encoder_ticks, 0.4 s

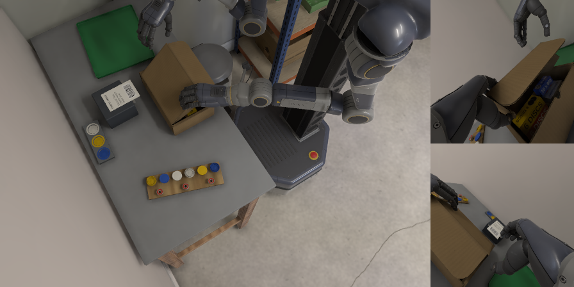R joints 12 7 28 119 40 -94 -42, 420 -290 1002, 21 13 -97, 93 28 24, 66, tips 15 6 124, 21 87 126, 3 87 125, -13 88 121, -27 90 109. L joints -23 -9 -15 102 -11 -20 9, 424 -75 925, 48 -34 -81, -66 46 -59, 51, tips 15 -16 125, 20 -85 126, 4 -80 125, -12 -78 121, -28 -80 109. Torso joints 665. Base. Camera 657 458 2026, -18 -31 -93, -85 53 -1
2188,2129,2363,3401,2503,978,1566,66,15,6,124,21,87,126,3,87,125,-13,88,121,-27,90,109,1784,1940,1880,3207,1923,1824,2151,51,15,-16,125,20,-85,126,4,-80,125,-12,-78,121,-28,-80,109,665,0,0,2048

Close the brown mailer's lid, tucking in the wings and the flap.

2044,2134,2234,3494,2230,928,1858,66,16,6,124,21,87,126,4,88,125,-13,88,121,-27,90,109,1783,1941,1881,3206,1925,1824,2148,52,15,-14,125,21,-82,126,4,-81,125,-12,-77,121,-27,-79,109,665,0,0,2048
